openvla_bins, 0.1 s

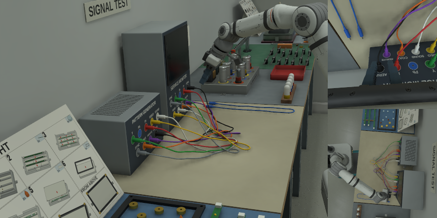R 163 -119 1788, -40 79 47, -37 33 -87, 23. Camera 631, -7 -94 -33

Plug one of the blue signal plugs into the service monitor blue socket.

133 135 140 128 128 129 52
